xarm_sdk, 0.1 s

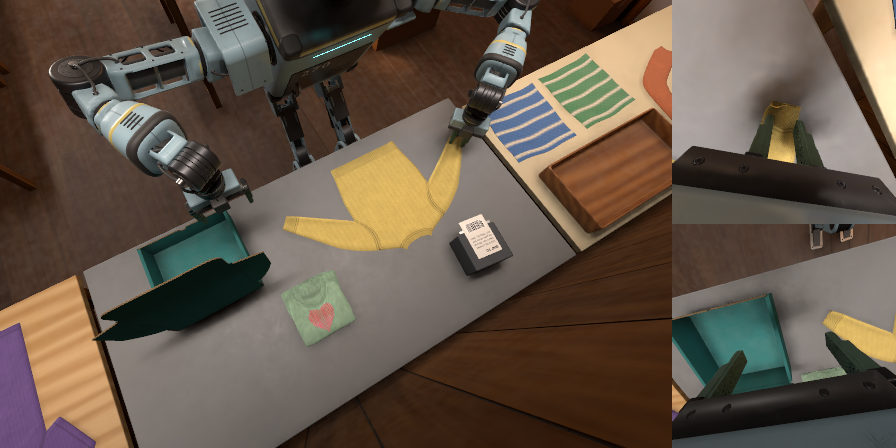R 390 -446 196, 0 0 -100, 0 100 0, 110. L 438 308 14, 1 -1 -100, 76 65 0, 28. Base. Camera 783 -379 956, -28 18 -94, 49 87 2
right.set_servo_cartesian([390.1, -446.2, 195.9, 180.0, 0.0, -180.0])
right.set_gripper_position(850)
left.set_servo_cartesian([437.7, 307.8, 14.1, 179.9, 0.7, 130.5])
left.set_gripper_position(217)
base.move(0.0, 0.0, 0.0)

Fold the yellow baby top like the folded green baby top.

right.set_servo_cartesian([390.5, -446.1, 195.9, 180.0, 0.0, -180.0])
left.set_servo_cartesian([437.7, 307.8, 11.1, 179.9, 0.6, 130.5])
left.set_gripper_position(178)
